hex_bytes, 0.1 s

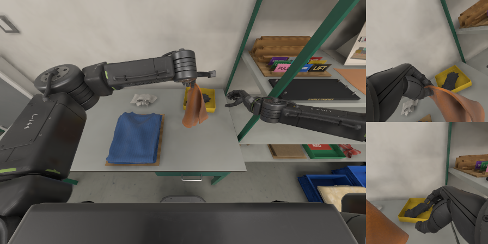R 217 421 426, -65 69 32, 31 -15 94, 45, tips 13 10 104, 18 68 105, 3 68 105, -10 68 102, -23 70 92. L 42 335 436, 17 97 18, 3 17 -98, 0, tips 12 -34 105, 19 -44 106, 3 -40 106, -10 -38 102, -24 -40 91. Base. Head 0 54. Camera 860, 0 82 58, 100 0 0

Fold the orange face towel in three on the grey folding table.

8008008008008008006F7800800800800800800800800800800800800800800800800800800800800800FFF800800800800800800800800800800800800800800800800800800800800
